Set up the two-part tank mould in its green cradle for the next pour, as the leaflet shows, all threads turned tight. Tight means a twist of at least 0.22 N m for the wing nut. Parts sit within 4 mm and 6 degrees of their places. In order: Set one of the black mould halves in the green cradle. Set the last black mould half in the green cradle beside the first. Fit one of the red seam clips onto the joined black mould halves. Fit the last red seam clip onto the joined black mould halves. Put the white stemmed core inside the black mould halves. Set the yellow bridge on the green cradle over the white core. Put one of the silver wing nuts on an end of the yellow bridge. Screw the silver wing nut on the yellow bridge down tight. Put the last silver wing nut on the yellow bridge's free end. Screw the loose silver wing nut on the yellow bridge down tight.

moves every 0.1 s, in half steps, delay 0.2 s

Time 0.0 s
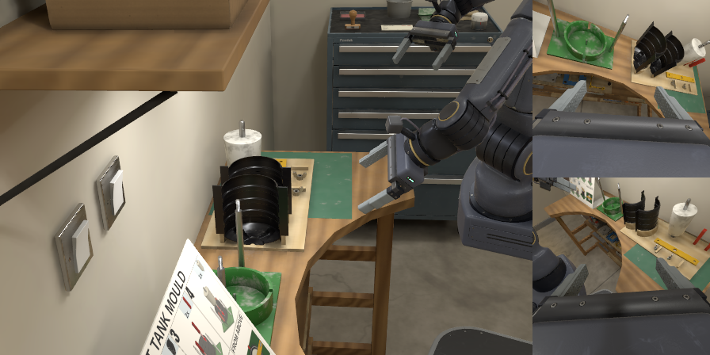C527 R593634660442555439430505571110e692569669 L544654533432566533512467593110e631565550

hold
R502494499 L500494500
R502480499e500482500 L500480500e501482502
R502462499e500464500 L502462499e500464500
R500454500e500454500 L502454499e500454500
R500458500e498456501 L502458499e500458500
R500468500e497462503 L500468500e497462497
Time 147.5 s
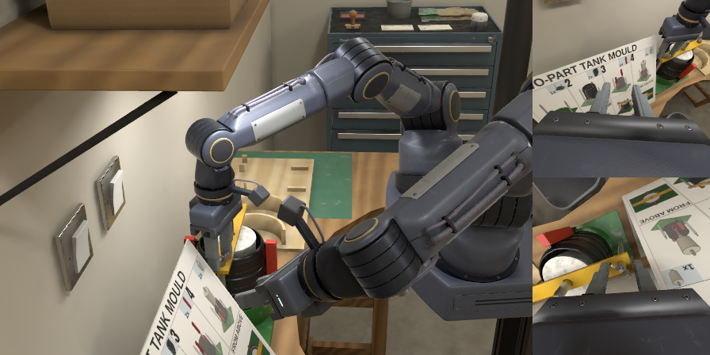C527 R476671497500600500462500408040e542596537 L493638429437557552563500578034e591574438

hold
hold
hold
hold
R503500501500518500500
R503500501500552500500
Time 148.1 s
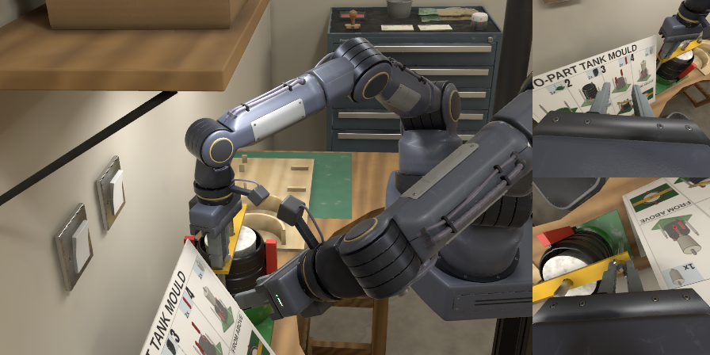C527 R476671497500600500462500408015e542596537 L493638429437557552563500578034e591574438

R503500501500576500500
R503500501500584500500
R503500501500574500500
R503500501500558500500
R503500501500550500500
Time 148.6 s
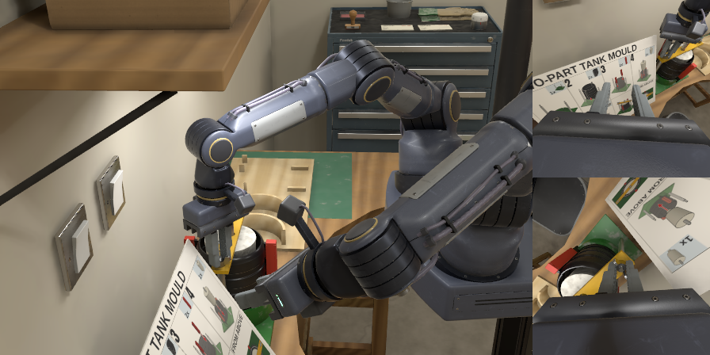C527 R476671497500600500419500442015e543598535 L493638429437557552563500578034e591574438

R503500501500548500500e506510489
R503500501500546500500
R503500501500546500500
R503500501498546501500
R503500501498546501500
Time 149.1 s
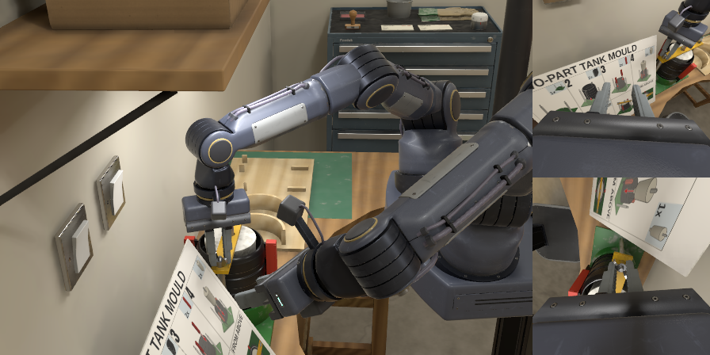C527 R476671497500600500401500484015e544599533 L493638429437557552563500577034e591574438

R503500501500540500500
R503498501500498500500
hold
hold
R502498504
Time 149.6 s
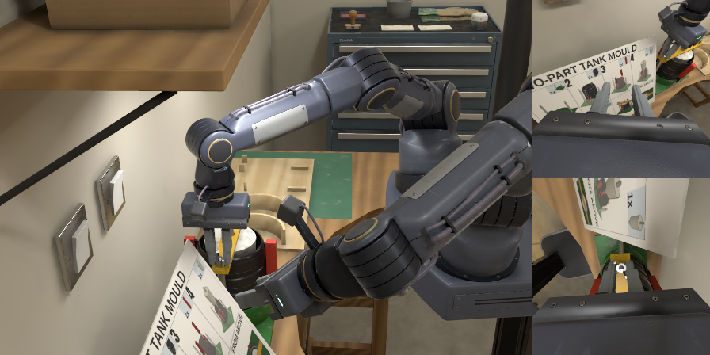C527 R476671497500600500400500505015e545599533 L493638429437557552563500578034e591574438

hold
R502498504500500500527
hold
hold
hold
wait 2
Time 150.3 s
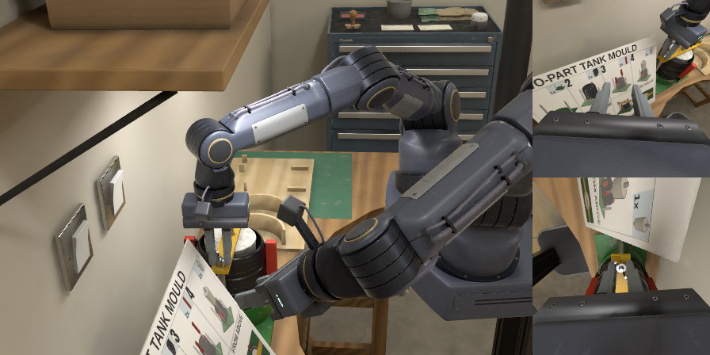C527 R476671497500600500400500505030e545599533 L493638429437557552563500578034e591574438

hold
R503490501
R503480501
R504460505498500501500
R507442510496502502538
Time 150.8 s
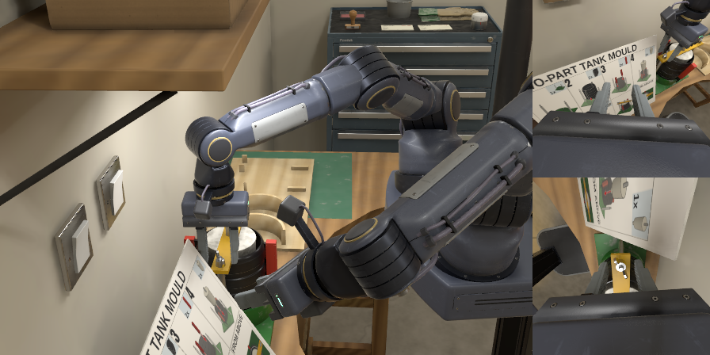C527 R476669497500600500400500505042e545599533 L493638429437557552563500578034e591574438

R512436523491506504500
R517440539485512505500
R522454551481516506500
R527466562475520509500e560422542
R529476568474522509500
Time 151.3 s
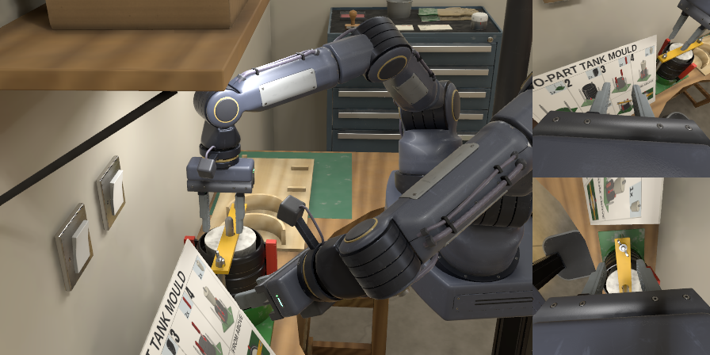C527 R480654505495599487401497515070e553583540 L493638429437557552563500577034e591574438

R530478570474522509500
R529480568475522509500
R529482568475522509500
R530480570474522509500
R529480568474520509500
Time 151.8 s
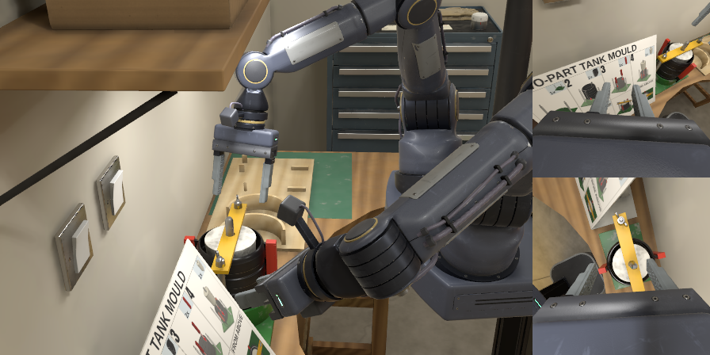C527 R487649523481592466407494536080e568565557 L493638429437557552563500577034e591574438

R528480571474520509500
R529478572474522509500
R528478569475520509500e537474595
R526482561477518508500
R521486548483516505500
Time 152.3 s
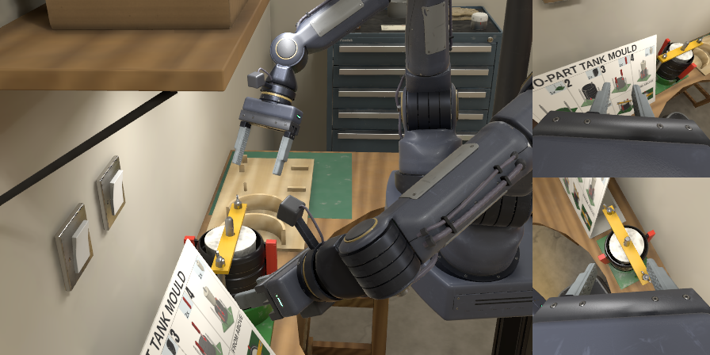C527 R494644540467580451415497553080e578554583 L493638429437557552563500577034e591574437

R514490531488510503500
R507494517494504501500
hold
hold
hold
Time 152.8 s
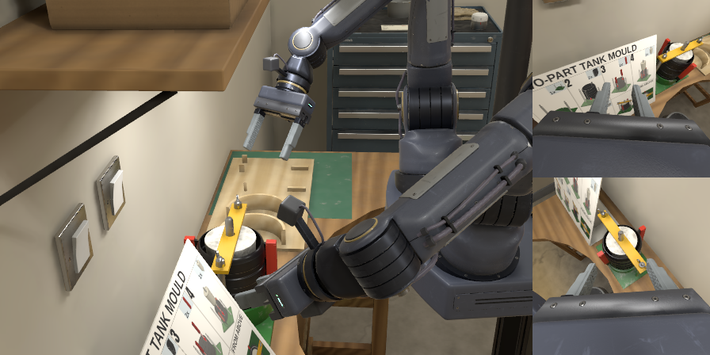C527 R497642547460574446420501560080e582553596 L493638429437557552563500577034e591574437

hold
hold
hold
hold
hold
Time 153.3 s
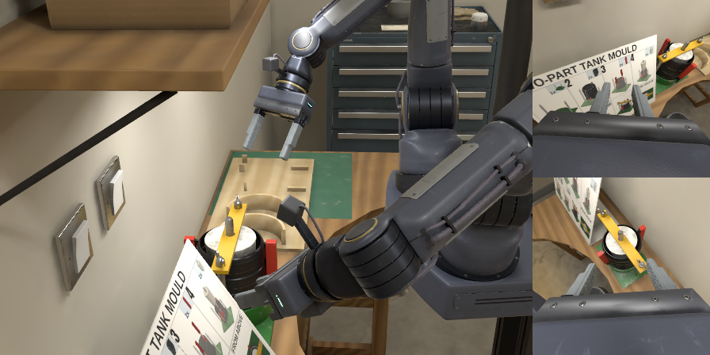C527 R497642547460574446420500560080e582553596 L493638429437557552563500578034e591574437

hold
hold
hold
hold
hold
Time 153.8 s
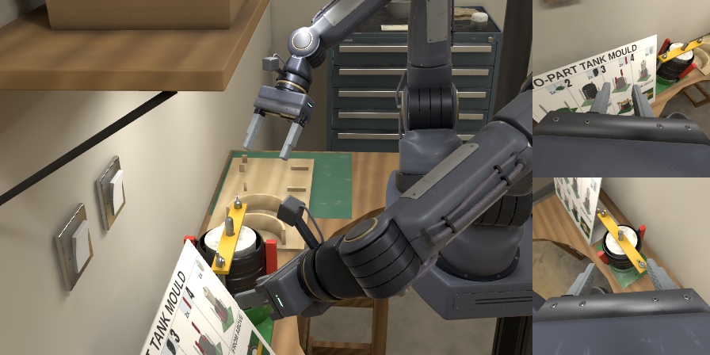C527 R497642547460574446420500560080e582553596 L493638429437557552563500578034e591574437

done
